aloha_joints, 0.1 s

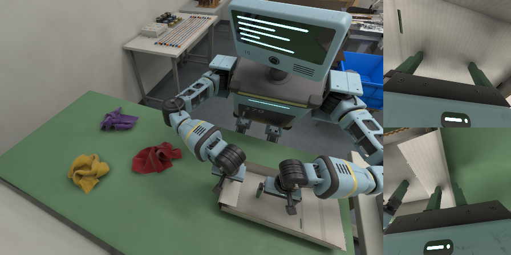R joints 125 21 -87 87 104 -100 63, 501 -75 81, -22 -2 -98, 8 -100 0, 29. L joints 117 32 -87 106 87 -92 78, 488 117 18, -1 1 -100, 8 -100 -1, 110. Torso joints 331. Base. Camera 855 -37 751, -61 -31 -73, -40 91 -5
[2.051, 0.555, -1.521, 1.844, 1.511, -1.604, 1.365, 1.00, 2.183, 0.362, -1.521, 1.524, 1.813, -1.741, 1.107, 0.26, 0.331, 0.000, 0.000, 0.000]

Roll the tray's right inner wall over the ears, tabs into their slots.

[2.052, 0.553, -1.521, 1.842, 1.512, -1.607, 1.362, 1.00, 2.169, 0.367, -1.524, 1.531, 1.807, -1.728, 1.109, 0.29, 0.332, 0.000, 0.000, 0.000]
